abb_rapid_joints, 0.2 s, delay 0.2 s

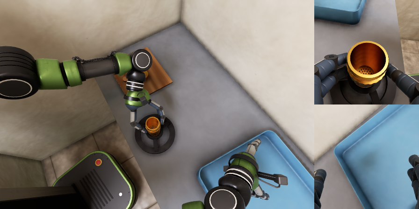R joints 24 8 90 44 -48 84, 655 -432 972, 57 -36 -74, -69 -69 -21, 126, tips 0 -75 146, 12 74 147, -12 74 147. L joints -17 33 42 48 -113 -7, 519 -105 911, -10 -77 -63, -99 14 0, 49, tips 0 33 145, 12 -33 146, -12 -33 146. Torso joints 734. Base. Camera 428 -285 1522, 24 34 -91, 75 -66 -5
T_ROB_R: MoveAbsJ [24.4,8.0,90.5,44.3,-48.3,84.5], vmax, fine, tool0;
T_ROB_R: g_MoveTo 126.1;
T_ROB_R: Set_thumb [0.0,-74.9,145.6];
T_ROB_R: Set_index [11.5,73.6,146.7];
T_ROB_R: Set_middle [-11.5,73.6,146.7];
T_ROB_L: MoveAbsJ [-17.1,32.8,41.7,48.4,-112.6,-7.1], vmax, fine, tool0;
T_ROB_L: g_MoveTo 49.2;
T_ROB_L: Set_thumb [0.0,33.5,144.6];
T_ROB_L: Set_index [11.5,-32.8,146.2];
T_ROB_L: Set_middle [-11.5,-33.0,146.1];
Set_torso [734.4];
Set_base [0.0,0.0,0.0];

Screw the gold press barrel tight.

T_ROB_R: MoveAbsJ [24.4,8.0,90.6,44.2,-48.4,84.5], vmax, fine, tool0;
T_ROB_L: MoveAbsJ [-16.8,25.4,53.9,53.7,-109.3,2.5], vmax, fine, tool0;
T_ROB_L: g_MoveTo 56.3;
T_ROB_L: Set_thumb [0.0,37.8,144.9];
T_ROB_L: Set_index [11.5,-36.6,146.5];
T_ROB_L: Set_middle [-11.5,-36.7,146.3];
Set_base [0.1,0.0,0.0];
